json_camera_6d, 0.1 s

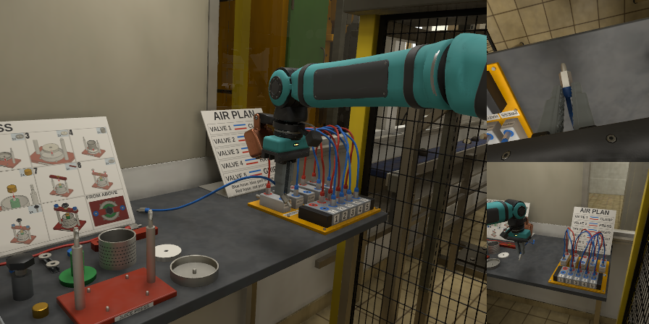R 88 60 898, -7 96 26, -71 13 -69, 11. Base. Camera 402, 4 -97 -22
{"arm": {"position": [0.088, 0.060, 0.898], "rotation": [0.702, 0.233, -0.673, -0.708, 0.131, -0.693], "gripper": 0.011}, "base": [0.000, 0.000, 0.000]}

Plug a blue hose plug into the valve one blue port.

{"arm": {"position": [0.120, 0.037, 0.917], "rotation": [0.670, 0.413, -0.618, -0.716, 0.137, -0.685], "gripper": 0.000}, "base": [0.000, 0.000, 0.000]}
